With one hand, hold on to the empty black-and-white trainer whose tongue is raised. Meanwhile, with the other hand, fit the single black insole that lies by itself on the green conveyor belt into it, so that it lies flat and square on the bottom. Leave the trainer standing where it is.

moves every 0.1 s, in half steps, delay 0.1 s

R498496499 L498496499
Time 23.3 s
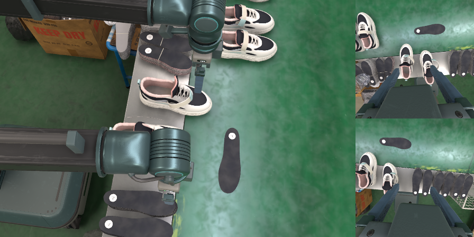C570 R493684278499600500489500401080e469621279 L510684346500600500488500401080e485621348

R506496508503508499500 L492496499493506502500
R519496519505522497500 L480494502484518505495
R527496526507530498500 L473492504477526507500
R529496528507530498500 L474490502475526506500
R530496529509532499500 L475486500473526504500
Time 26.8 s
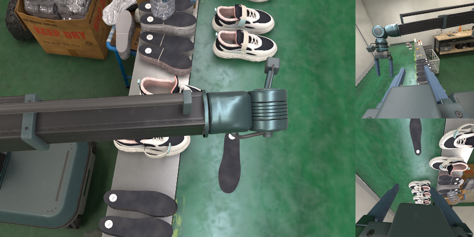C570 R542678322514590541406500533080e507621294 L497639365491528404401507511048e479621416

hold
L498496499
R499498497 L498500499
R499506497e504510499 L498506499e503510499
R498514499e504518499 L499514497e503518499
R498520499e503526499 L497522497e503526499
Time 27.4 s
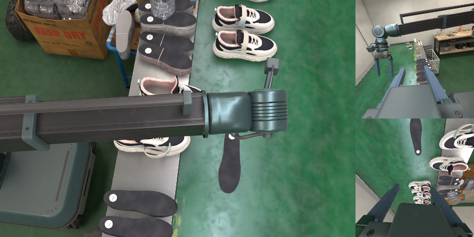C570 R542679322514590541406500533080e507622294 L497640365491528404401506511048e479622416

R498528499e503532499 L496528499e502532501
R498534499e504538499 L496534499e502538501
R498542499e504542501 L498542499e503542499
R498546499e505544504 L498548499e503544499
R496552499e506544506 L498552499e503544497
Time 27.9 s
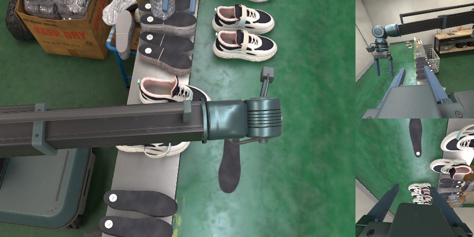C570 R542689322514590541406500533080e508632294 L497650365491528404401506511048e479632416

R496550499e505544504 L497550497e503544499
R498550499e504544501 L497546497e503544499
R499548497504500499500e504544499 L496544499e502544501
R498550499e504544499 L498546499e502544501
R496548499e502544501 L498546499e502544501
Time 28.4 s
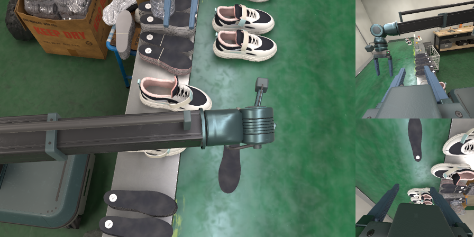C570 R542701322514591540406500533080e508644295 L497663365491529405401506511048e479644415

R496548499e502544501 L498544499e503544499
R499548497e502544501 L498544499e502544501
R499548497e504544501 L498544499e503544499
R498550499e502544501 L496546499e503544499
R498550499e501544503 L496546499e501544498
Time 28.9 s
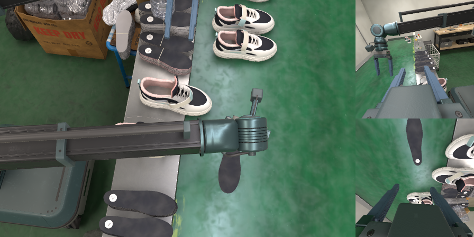C570 R542714322514591540406500533080e508657295 L497675365491529405401506511048e479657416

R498550499e501544503 L498546499e503544499
R498550499e502544501 L498546499e503544499
R498546499e500544500 L498544499e503544499
R498548499e500544500 L496544499e503544499
R499548497e502544501 L499544497e503544499
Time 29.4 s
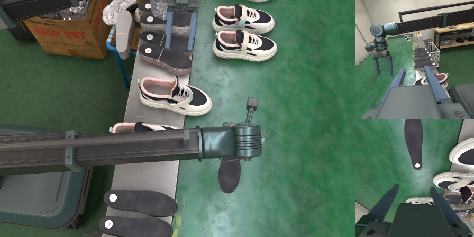C570 R542726322514591540406500533080e508669295 L497688365491529405401506511048e479669416

R498548499e502544501 L499544497e503544499
R498548499e500544500 L498544499e503544499
R498550499e501544503 L496546499e500544500
R498548499e502544501 L496546499e503544499
R498550499e502544501 L498546499e503544499
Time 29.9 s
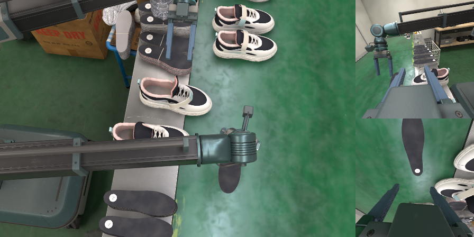C570 R542740322514591540406500533080e508684295 L497702365491529405401506511048e479684416

R497548497e502544501 L498544499e503544499
R496548499e500544500 L498544499e503544499
R498548499e502544501 L498546499e503544499
R500548500e504544501 L498544499e503544499
R498548499e502544501 L498544499e503544499
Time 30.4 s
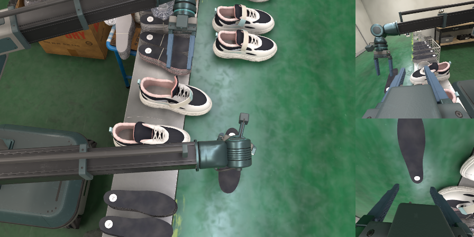C570 R542751322514591540406500533080e508694295 L497713365491529405401506511048e479694416

R498548499e502544501 L498544499e503544499
R498544499e501544498 L498542499e502544501
R499540497e499544496 L498536499e502544501
R499532497e498540493 L498528499e502540501
R498520499e501526498 L499520497e502526501
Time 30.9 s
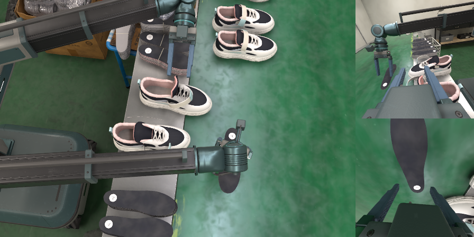C570 R542765322514590541406500533080e508709294 L497726365491528404401506511048e479709416

R498510499e500516500 L497510497e503516499
L496502499
hold
hold
hold
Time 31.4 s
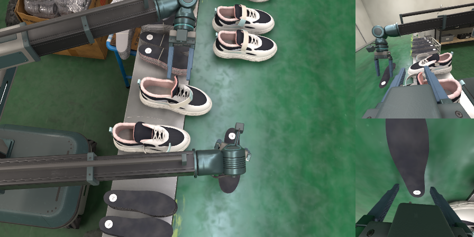C570 R542767322514590541406500533080e508711294 L497728365491528404401506511048e479711416

hold
R498498499
L499500497
R498502499 L499502497
R498504499 L498504499
R498504499 L498504499
R498504499 L498504499
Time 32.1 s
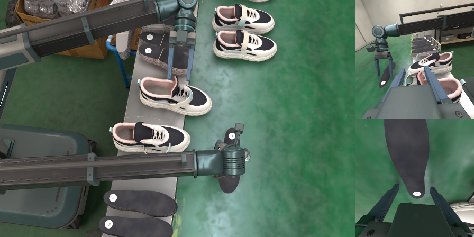C570 R542769322514590541406500533080e508712294 L497730365491528404401506511048e479712416

R498502499 L498504499
R498502499 L498504499
R498502499 L498502499
R499502497 L498502499
R498496499 L498496499
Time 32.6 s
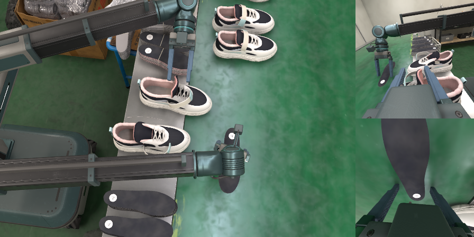C570 R541771322514590542406500533080e508714294 L497732365491528404401506511048e479714416

hold
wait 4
R498494499
L498494499
hold
hold
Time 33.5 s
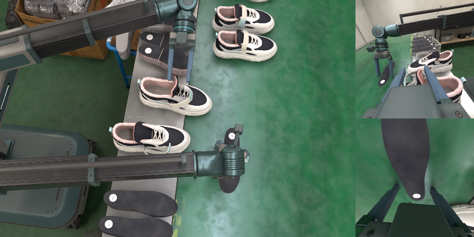C570 R541770322514590541406500533080e508714294 L497731365491528404401506511048e479714416

hold
R498494499500500500497
hold
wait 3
R501494498500500500497
hold
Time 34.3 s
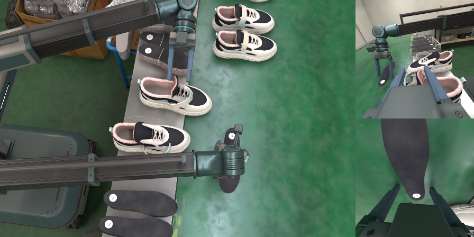C570 R541770322514590541406500533077e507714294 L497731365491528404401506511048e479714416

R498494499500500500497
hold
R498494499500500500497
hold
R498496499500500500497
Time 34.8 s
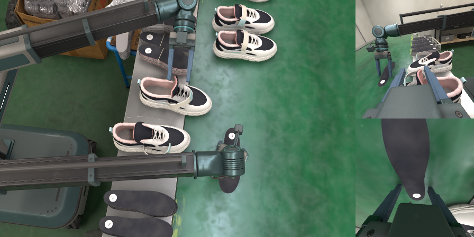C570 R541770322514590542406499533068e508714294 L497731365491528404401506511048e479714416

hold
R498496499500500500497
hold
R498494499500500500497
hold
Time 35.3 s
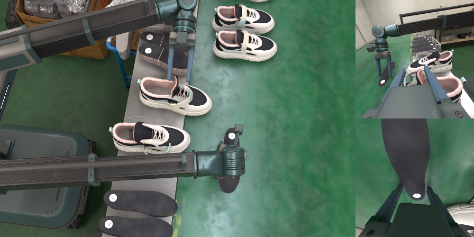C570 R541770322514590541406499533062e508714294 L497731365491528404401506511048e479714416

R498494499501500498497
hold
R500496500500500500497
R500496500
R500496500500500500497
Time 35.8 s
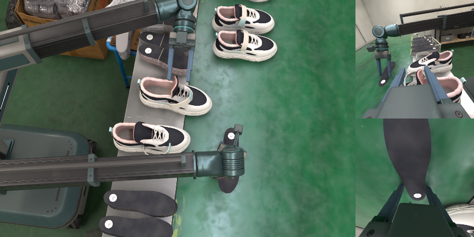C570 R541770322514590542406499533056e508714294 L497731365491528404401506511048e479714416

hold
hold
R488494498501494496500
R476492496501488496500
R464492494501484496497
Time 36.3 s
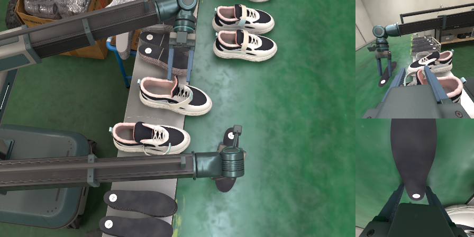C570 R540770321513589543404500529055e507714293 L497731365491528404401506511048e479714416

R461494491501482498497
R459494491500482500500
R461494491500482500500
R461494491500482500500
R463496492500482500522
